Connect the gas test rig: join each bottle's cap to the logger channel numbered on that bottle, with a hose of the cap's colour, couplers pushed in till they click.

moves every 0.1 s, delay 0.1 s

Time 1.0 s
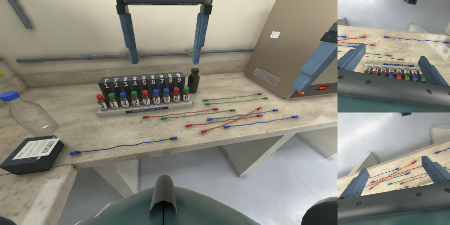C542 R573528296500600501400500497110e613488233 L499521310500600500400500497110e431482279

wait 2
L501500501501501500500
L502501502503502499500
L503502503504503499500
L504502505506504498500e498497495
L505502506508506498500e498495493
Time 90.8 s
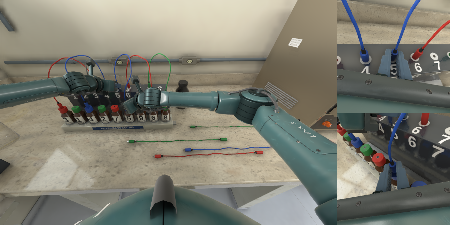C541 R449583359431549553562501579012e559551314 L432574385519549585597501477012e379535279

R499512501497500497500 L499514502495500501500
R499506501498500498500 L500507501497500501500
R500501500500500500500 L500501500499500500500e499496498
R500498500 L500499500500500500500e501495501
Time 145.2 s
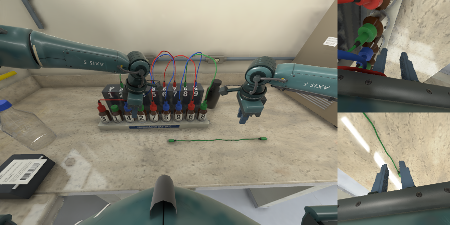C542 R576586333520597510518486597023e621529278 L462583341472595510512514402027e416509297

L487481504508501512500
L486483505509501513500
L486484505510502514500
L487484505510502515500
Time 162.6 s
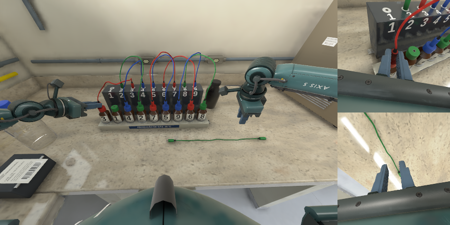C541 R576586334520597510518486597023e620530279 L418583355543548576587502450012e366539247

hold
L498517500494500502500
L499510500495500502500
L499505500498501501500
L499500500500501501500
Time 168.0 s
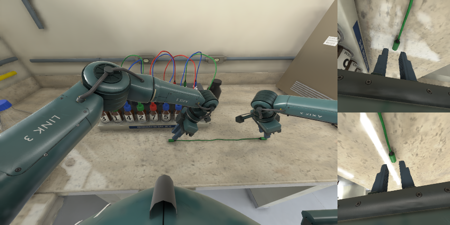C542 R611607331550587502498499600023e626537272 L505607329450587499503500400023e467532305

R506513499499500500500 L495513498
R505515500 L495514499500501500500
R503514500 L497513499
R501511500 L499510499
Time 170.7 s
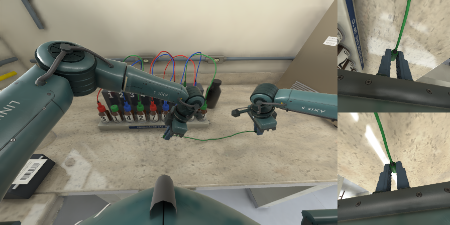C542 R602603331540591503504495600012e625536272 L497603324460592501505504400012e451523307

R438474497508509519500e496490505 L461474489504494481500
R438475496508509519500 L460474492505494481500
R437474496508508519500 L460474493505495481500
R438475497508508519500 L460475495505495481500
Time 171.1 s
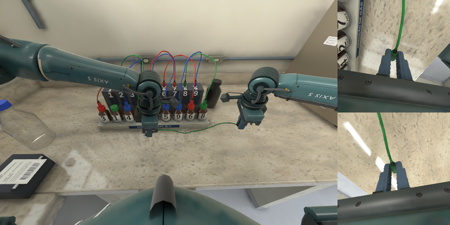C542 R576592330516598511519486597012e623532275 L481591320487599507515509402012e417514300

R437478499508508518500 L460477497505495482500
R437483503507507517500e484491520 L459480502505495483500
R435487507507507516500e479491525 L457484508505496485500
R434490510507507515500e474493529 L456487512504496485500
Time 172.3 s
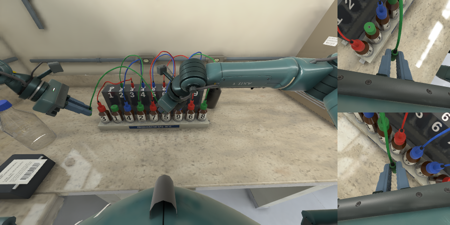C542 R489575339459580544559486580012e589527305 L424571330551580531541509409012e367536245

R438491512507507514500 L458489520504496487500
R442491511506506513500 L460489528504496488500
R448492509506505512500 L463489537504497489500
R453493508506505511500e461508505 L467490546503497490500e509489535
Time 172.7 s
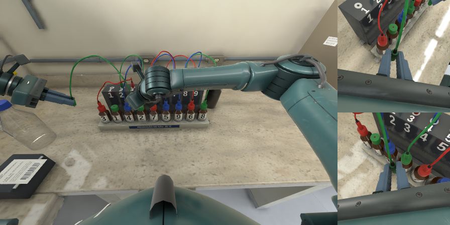C542 R467571343450569553567492574012e569530312 L408567338563569537547505412012e366538243

R458494507505505510500 L471492551503497491500
R464497508504504508500 L483493549503497492500
R471500509503503506500 L499497543502498494500
R478503511503502504500 L516499536502498496500
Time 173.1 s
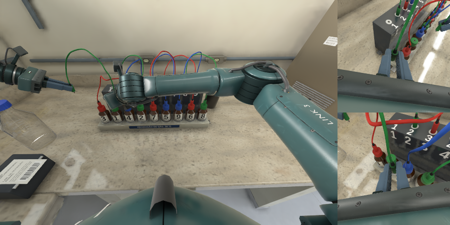C542 R447569346444557561573497569012e553534313 L396563359571556543551501414012e371535260

R485506512502501503500 L530501529501498497500
R488508513501501503500 L538503525
R488508514501501502500 L540503525500499498500
R489508514501501502500 L539503524501500498500e514497522
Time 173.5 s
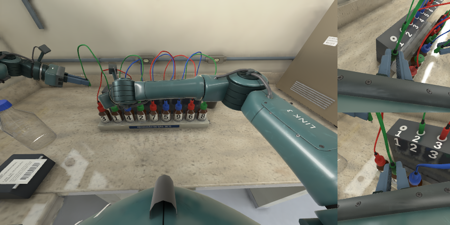C542 R440572351443553563574499567012e546538312 L409564372572553545552501415012e376535271

R489508512501501502500 L537503522501500498500
R491507510 L531502518
R494504507501500501500 L522502513500499499500
R497502505 L512501508
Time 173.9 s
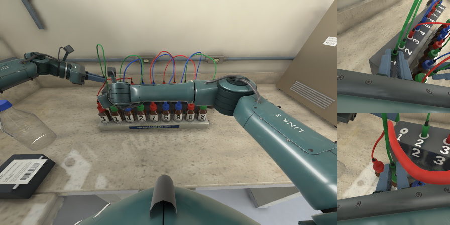C542 R435575356443551564575500566012e541542311 L423565380573551545552500415012e382534280

hold
hold
hold
hold
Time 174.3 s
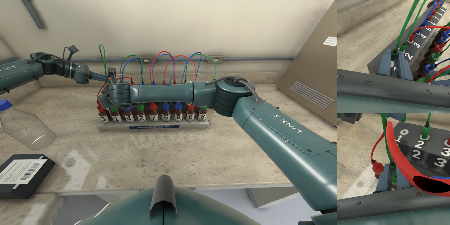C542 R435575357443550565575500567012e540542311 L425565382573550546553500415012e384535282

R500500500
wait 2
R499503498 L500503500501500499500
R499505497499500501500 L500507501
R499507497 L500509501
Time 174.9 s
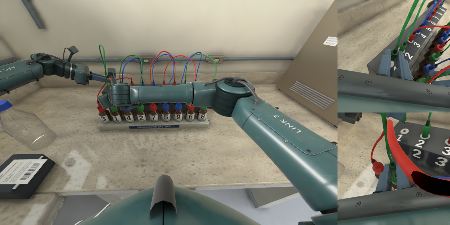C542 R435576357443550565575500566012e540542311 L425566382574550546553500415012e384535282

R500506498 L500509501
R500506499 L501508500
R500505500 L500506500
R500505500 L500505500
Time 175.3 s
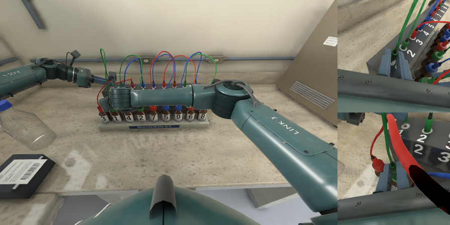C542 R435579356442550564575501566012e540544311 L425570382574549546553500415012e384537282

R500505500 L500506500
R500506500 L500507500
R500508500499500500500 L500509500499500501500
R500511501498500499500e496500500 L500513501
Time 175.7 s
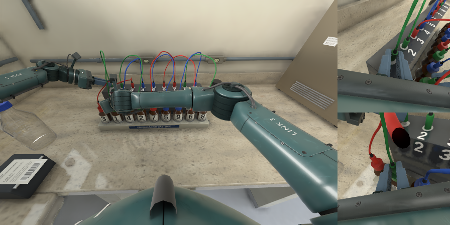C542 R435580356442550564575501566012e540546312 L425571382574549547553501415012e383538282

R499514501497500498500 L500517501497500502500
R499517501496500497500 L500521501496501502500
R498520501 L500525501496501503500
R498523501495500497500 L501529502495501503500e505502505
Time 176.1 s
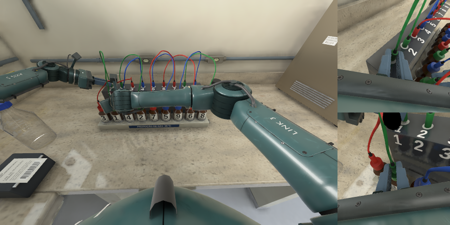C541 R434580357442550564575501566012e539545312 L425571383574549547553500415012e384539284

R498524502 L501533502
L501533502494501504500
L501529502495501504500
hold
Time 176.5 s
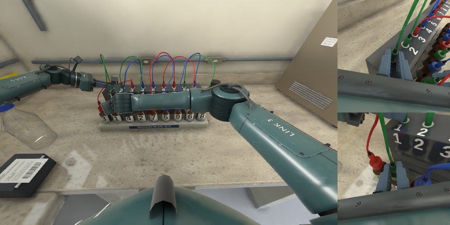C541 R434582358442550565575501566012e538547313 L424573384574548547554500416012e384540285

hold
R498518501496500497500 L500521501495501504500
R499512501496500498500 L500514501496501503500
R499506500498500499500 L500508501498501502500
R500501500499500500500 L500502500500501501500
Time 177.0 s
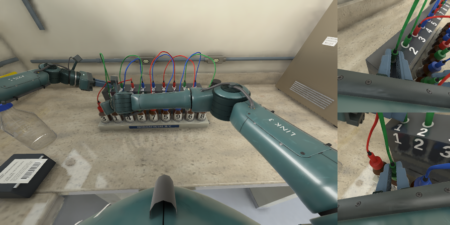C541 R434582357442550565575501566012e539546312 L425573383574549547553500415012e384539283

R500499500 L500499500
R500497500 L500498500
R500497500500500500500 L500497500
hold
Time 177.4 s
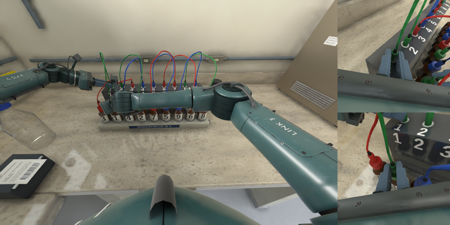C542 R435582356442551564575502566012e540546311 L425573382574549546553500415012e384539282

hold
R500497500501500500511 L500497500500500500511
hold
hold
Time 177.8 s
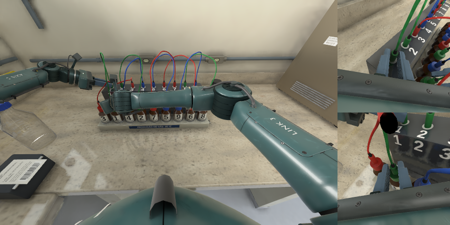C542 R435581356442550565575501566022e540545311 L425572382574549546553500415021e384538282

L500503500500500500500
hold
R500501499
R501499498 L499499499
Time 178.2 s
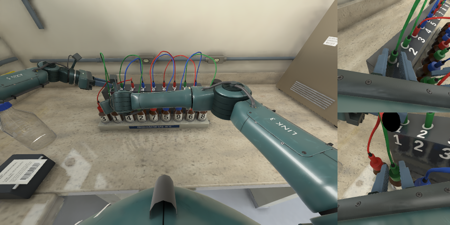C542 R435581356442550565575501566023e540545311 L425572382574549546553500415023e384538282

R504496496 L495496497
R507492494 L491492494
R510488490 L485489490
R511485488 L478487486
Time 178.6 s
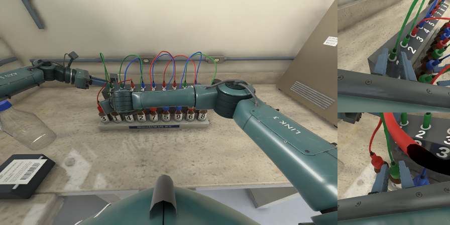C542 R437579354442550565575501566023e542544312 L423570381574549546553500415023e383538281

R511484487 L468488480
R511484488 L460489475
R511484488 L455491472
R513484487 L454492470
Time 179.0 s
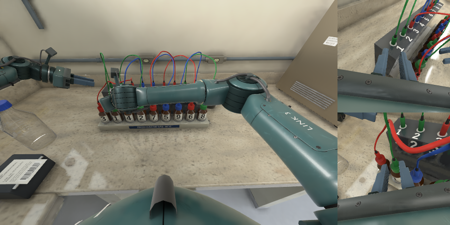C542 R442572349442550565575501566023e547541313 L408565371574549546553500415023e377537273

R520488484e519489501 L462492469e487497474
R528492481e527491501 L473492470
R538497477e535495500 L488491471
R546501474e542499498 L498491472
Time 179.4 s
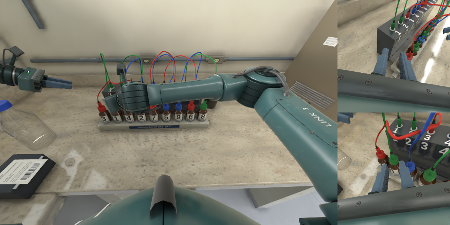C542 R451567341442550565575501566023e555537313 L394561359574549546553500415023e371536262

R551503471e546501495 L503491471
R552503470e547501492 L505491471
R550504471500500500500e545502489 L505492473
R546504474e543504488 L505493475
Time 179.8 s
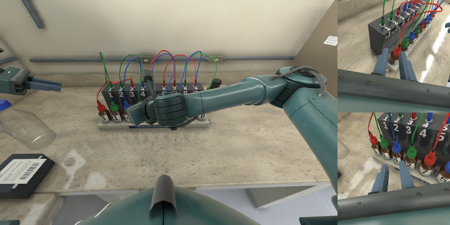C542 R472567329442550564575501566023e574536311 L395556346574549546553500415023e367537249

R535503481e533503489 L504494481
R523502487e520499491 L502497487
R511503493e510499495 L500500494
Re503500499
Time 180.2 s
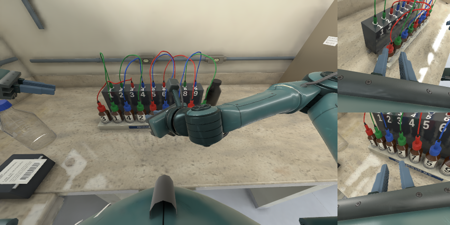C542 R485568321442550564575501566023e588537307 L396555339574549546553500415023e366538241

hold
hold
hold
hold
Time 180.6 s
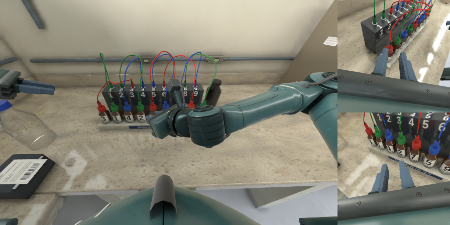C542 R486569321442550564575501566023e589537306 L396555339574549546553500415023e366539240

hold
hold
hold
hold
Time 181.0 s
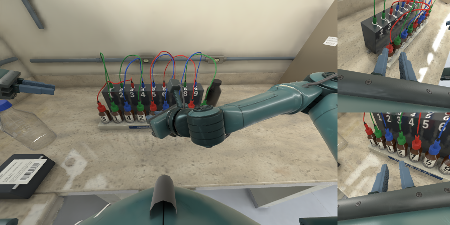C542 R486569321442550564575501566023e589537306 L396555339574549546553500415023e366539240

hold
hold
hold
hold
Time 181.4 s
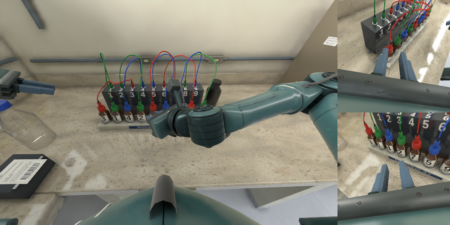C542 R486569321442550564575501566023e589537306 L396555339574549546553500415023e366539240

done
